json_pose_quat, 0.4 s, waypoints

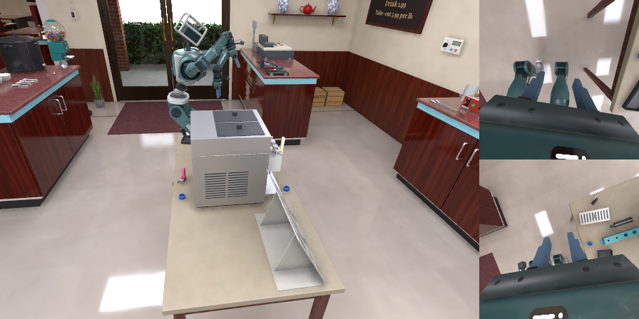R 400 -310 497, 41 -4 -91, -9 -100 0, 33. L 265 -123 212, 7 -1 -100, -25 -97 0, 55. Base. Camera 164 -2349 944, 11 85 -52, 99 -11 3
{"right": {"position": [0.400, -0.310, 0.497], "rotation": [0.009, 0.976, -0.045, 0.213], "gripper": 0.033}, "left": {"position": [0.265, -0.123, 0.212], "rotation": [0.003, 0.991, -0.127, 0.035], "gripper": 0.055}, "base": [0.000, 0.000, 0.000]}

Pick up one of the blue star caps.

{"right": {"position": [0.400, -0.309, 0.497]}, "base": [-0.120, -0.058, 0.159]}
